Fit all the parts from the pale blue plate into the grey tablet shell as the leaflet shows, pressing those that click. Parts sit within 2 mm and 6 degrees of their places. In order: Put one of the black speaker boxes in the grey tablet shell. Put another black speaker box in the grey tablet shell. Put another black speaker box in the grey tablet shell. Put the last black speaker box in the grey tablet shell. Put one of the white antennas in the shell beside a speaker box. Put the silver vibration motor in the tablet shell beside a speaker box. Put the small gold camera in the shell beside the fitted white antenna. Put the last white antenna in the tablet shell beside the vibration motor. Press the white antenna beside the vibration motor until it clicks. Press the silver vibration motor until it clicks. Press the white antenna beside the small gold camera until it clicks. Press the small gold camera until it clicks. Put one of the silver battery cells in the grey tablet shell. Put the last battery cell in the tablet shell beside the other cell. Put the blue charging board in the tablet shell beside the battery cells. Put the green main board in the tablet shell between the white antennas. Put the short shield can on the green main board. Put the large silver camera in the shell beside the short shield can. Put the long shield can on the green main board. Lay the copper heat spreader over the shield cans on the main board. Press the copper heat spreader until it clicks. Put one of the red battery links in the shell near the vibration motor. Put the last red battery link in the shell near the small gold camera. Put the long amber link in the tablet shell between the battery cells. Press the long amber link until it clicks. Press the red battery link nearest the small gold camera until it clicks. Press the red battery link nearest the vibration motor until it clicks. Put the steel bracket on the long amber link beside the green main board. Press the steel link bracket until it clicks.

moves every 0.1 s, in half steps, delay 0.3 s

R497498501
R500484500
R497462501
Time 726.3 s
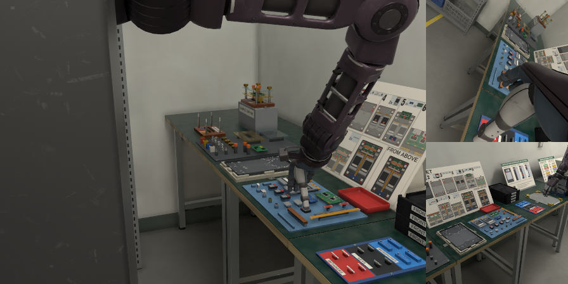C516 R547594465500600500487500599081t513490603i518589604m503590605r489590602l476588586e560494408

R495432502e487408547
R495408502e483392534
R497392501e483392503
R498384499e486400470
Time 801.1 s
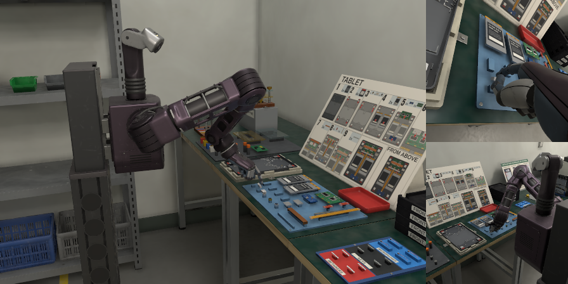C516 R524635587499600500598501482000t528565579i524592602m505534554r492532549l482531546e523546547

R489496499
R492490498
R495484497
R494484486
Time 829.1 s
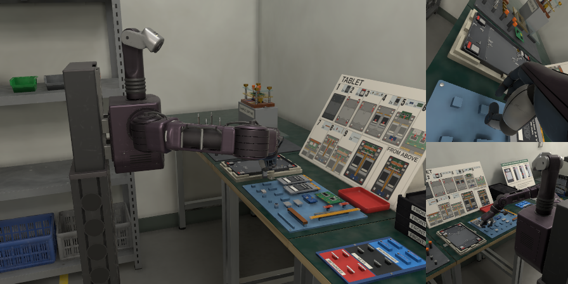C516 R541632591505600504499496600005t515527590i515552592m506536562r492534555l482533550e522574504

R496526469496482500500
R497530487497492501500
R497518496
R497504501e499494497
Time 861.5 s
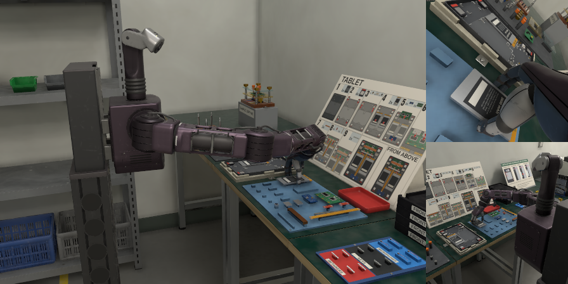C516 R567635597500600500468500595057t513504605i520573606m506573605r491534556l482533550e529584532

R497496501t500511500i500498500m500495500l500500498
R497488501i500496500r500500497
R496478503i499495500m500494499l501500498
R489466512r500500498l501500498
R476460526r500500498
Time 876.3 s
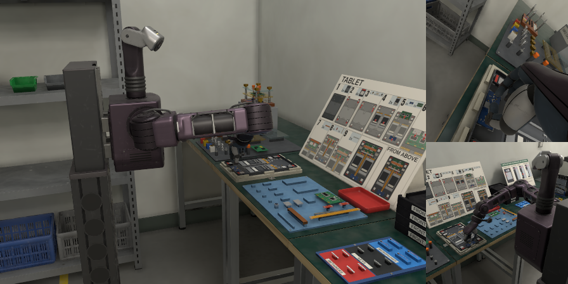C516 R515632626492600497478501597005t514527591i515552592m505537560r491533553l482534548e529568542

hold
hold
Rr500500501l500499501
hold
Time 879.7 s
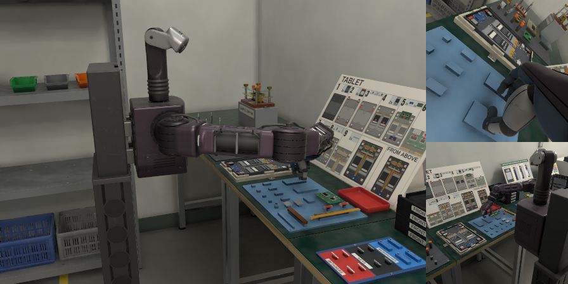C516 R570629578496600499469500595013t514521591i514558592m505537562r491533556l482532550e546576502

R560508436497496501500
R542516457
R523522478498498499500
R508518493
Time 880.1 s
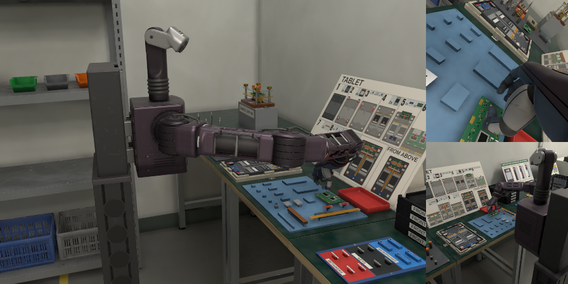C516 R583631563495600499467499594013t514521591i514558592m505537562r491533556l482532550e546578503

hold
R497500501
hold
hold
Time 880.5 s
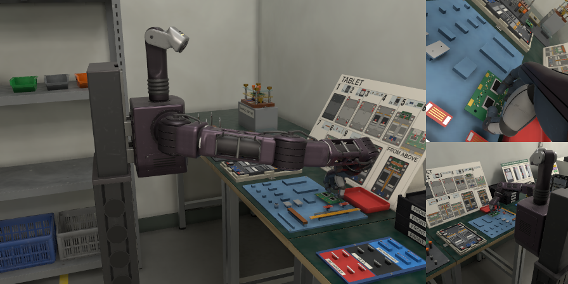C516 R591635555494600498465500594013t514521591i514558592m505537562r491533556l482532550e547581506

R497504501
R496510500
R496512500
R496510500
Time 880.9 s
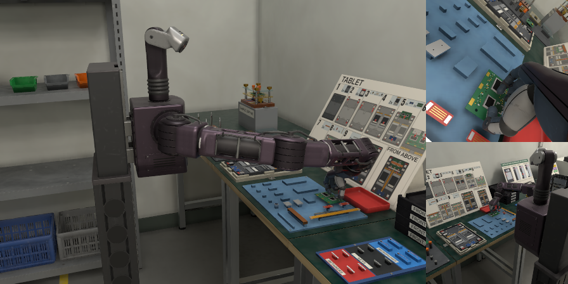C516 R591635555495600498465500593013t514521591i514558592m505537562r491533556l482532550e547581506

R497506501
hold
hold
Rt500505500i501495500
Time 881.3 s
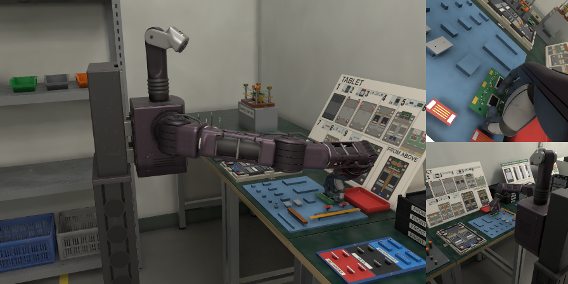C516 R591637555495600498465500594013t514521591i514558592m505537562r491533556l482532550e546583506

hold
Ri500495500
Rt500499500i500499500
Rt500501498i500497498m500500499r500501499l500501499
Rt501503498i501496498m500500497r500500497l501500498
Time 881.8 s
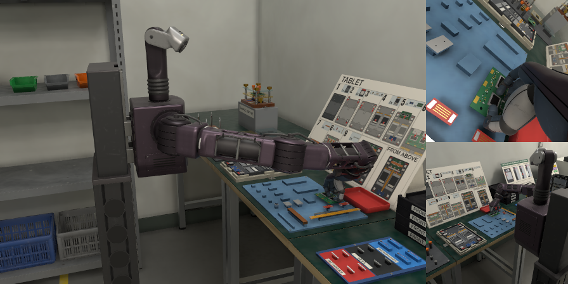C516 R591638555495600498465500593009t514524591i515554592m505537562r491533556l482532550e546583506

R499494502t500503498l501500498
R497482501t501504499i501495499m500500497l501500498
R495470511t500504498m500500497r500500498l500500498
R489464526r500500498l500500498e502474501
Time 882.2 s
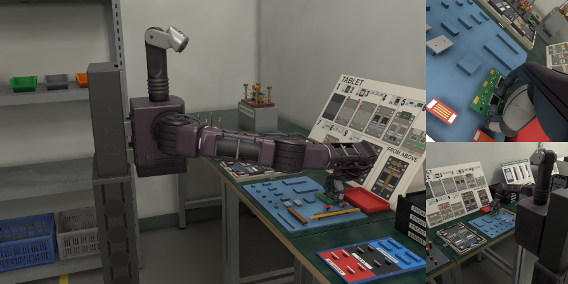C516 R591638555495600498465500594009t514524590i515553591m505537562r491534555l482533550e546583506

R482470553m500500497r500500498l500500498
R473484583500502500500
R465496603i501495497m500500498r500501498l500501498
R461498611500502500500
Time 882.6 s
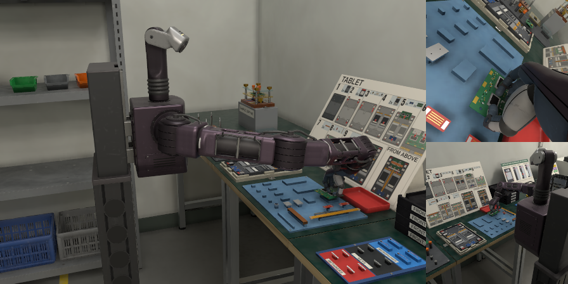C516 R590633557495600498465500593009t515524590i515553592m505537557r492533552l482533547e547580506

R460498612500502500500e510494555
R463498611e508494563
R462498613500502500500t500504499r500501499l500501499e506494571
R462500613e502496575
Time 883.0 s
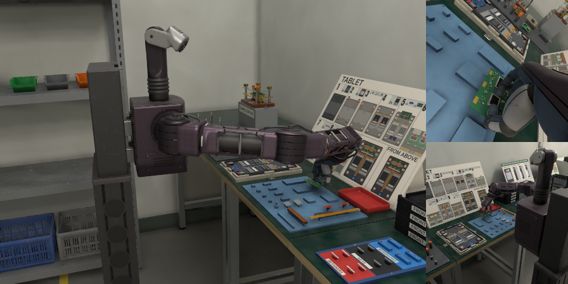C516 R584631576495600498465500594009t515524590i515553592m505537555r492534550l482534545e548579513

R461500611501502498500
R462500609501502498500
R462500609
R462498613502502501500
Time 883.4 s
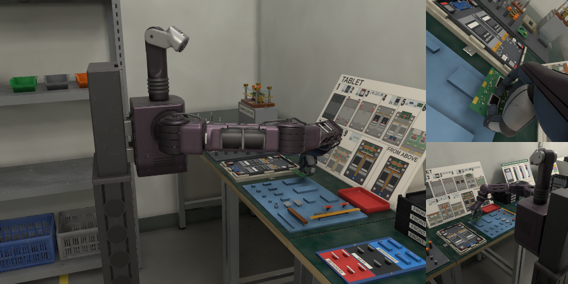C516 R577631598494600497467501594009t515524591i515553592m505537555r492535549l482535544e550578527

R464498610e474504599
R466498602500502500500e466506597
R471504582e465514581
R482516553501502498500
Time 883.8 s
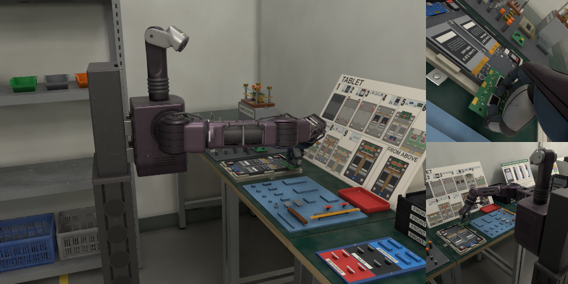C516 R570631621494600497468501595009t515524591i515553592m505537555r492535548l482535543e547579545

R491520527
hold
hold
hold
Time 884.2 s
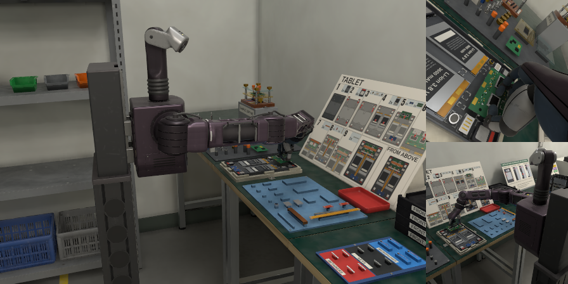C516 R564632636494600497468501595009t515524591i515553592m505537555r492535548l482535543e541581562

R500502500497502505500
R499506502495502511500
R497510501495502511500
R497510501495500506500
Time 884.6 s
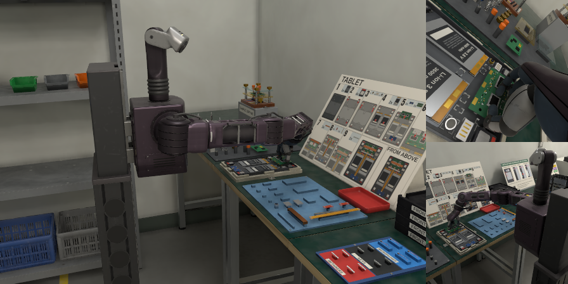C516 R564634638494600498469500595009t515524591i515553592m505537555r492535548l482535543e540582563

R498508499496500503500
R497506501
R497504501
R497502501
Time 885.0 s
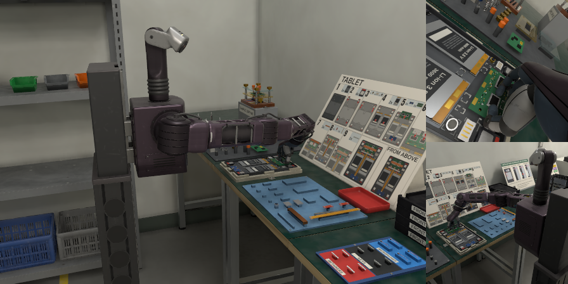C516 R564636638488599495470501595009t515524591i515553592m505537555r492535548l482535543e536584569

hold
hold
Rt500502499i500498499
Rt500500501i500499500
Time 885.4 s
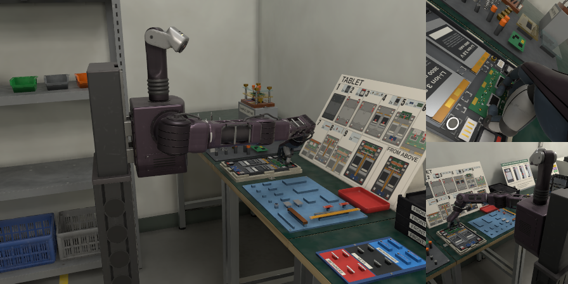C516 R564637638487599494470502595009t515523591i515553592m505537555r492535548l482535543e535585571

Rt500498500i500502500
Rt500495501i500505500
Rt500495500
hold
Rt499497500i499503501
Ri499503501
R499490497t499498500i499504501
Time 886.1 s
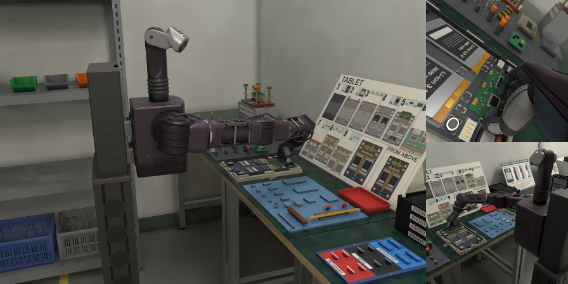C516 R564637639487599494470502595014t515520591i515556591m505537555r492535548l482535543e535585571

R497470492t500499500
R496464473501500498500t500501500m500500501r500500501l500500501
R492476444502500496500t500502500m500500504r500500503l500500502
R491492417502500496500i500499500m500500505l500499503
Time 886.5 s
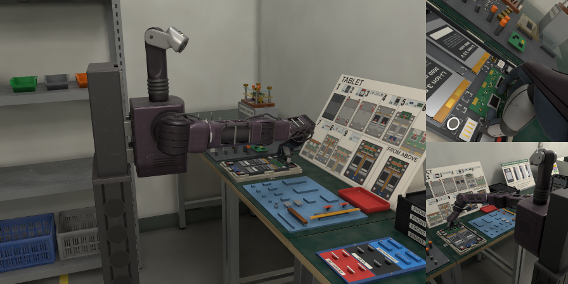C516 R564636638487599494470502595018t514517591i515558591m505537555r492535548l482535543e536584571

R488498400504500497500m500500505r500500503l501498504e543484367
R486500392504498497500m500500504r500500503l501499504e530482367
R484500386502498496500r500500502l501499502
R484500386502498496500r500500502l500500502
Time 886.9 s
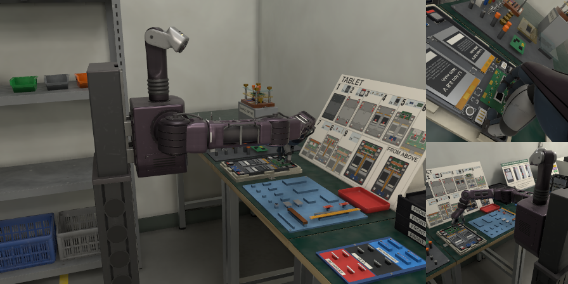C516 R563632631489599494470502595018t514518591i514560592m505537557r492535550l482535545e545581552

R487498385502498496500
R487498385502498496500e488492384
R486500387500498496500r500499501e479492388
R487500390500500496500e471492391
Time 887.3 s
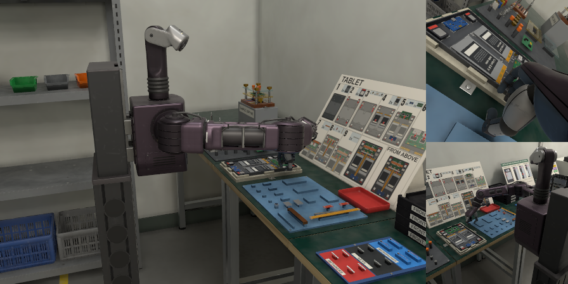C516 R560632607493600497469501595016t514519591i514559592m505537562r492535554l482533549e550578526

R488500388500500496500e463498393
R488500388502498496500e457498399
R488498388502498496500
R487500390500498496500
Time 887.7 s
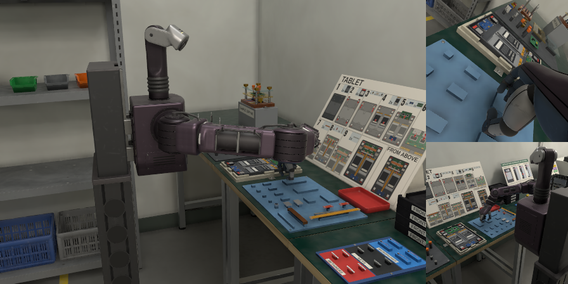C516 R558632587496600498468501595016t514519591i514559592m505537562r492534555l482533550e546576503

R488498397500498496500
R489502411
R493514438
R495522466500500500500
